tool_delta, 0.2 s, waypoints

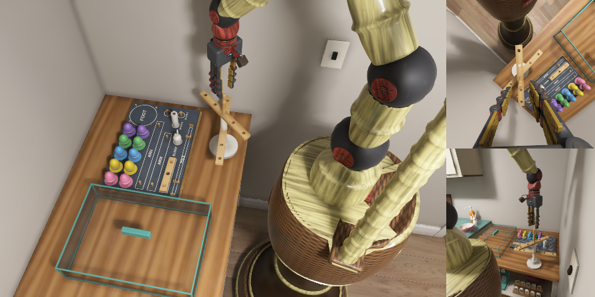R 9 897 845, 0 100 0, -79 0 -62, 41. Base. Camera 1236, 1 83 56, 100 -1 0

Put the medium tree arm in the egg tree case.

R499499508500500500500 B500500500
